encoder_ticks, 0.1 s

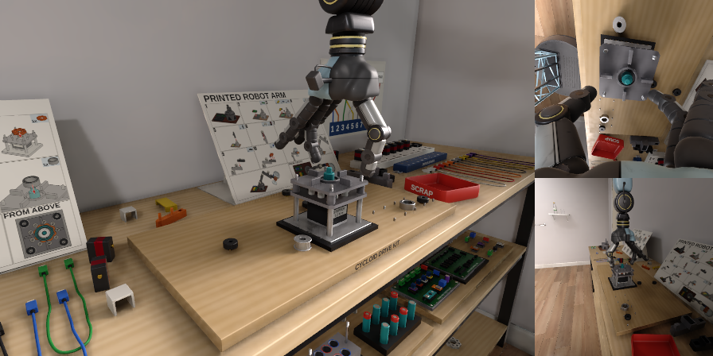R joints -37 56 -3 120 38 3 -13, 490 291 157, 3 0 -100, 98 18 3, 89, tips 0 -59 176, 30 123 159, 0 53 178, -30 125 157. Torso joints 858. Camera 73 726 293, 80 -53 -29, -55 -83 -1
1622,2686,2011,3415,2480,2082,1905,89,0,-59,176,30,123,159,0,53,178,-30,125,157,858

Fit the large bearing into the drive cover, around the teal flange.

1704,2680,2050,3459,2404,2032,1829,72,0,-52,176,30,125,157,0,41,170,-30,124,157,857
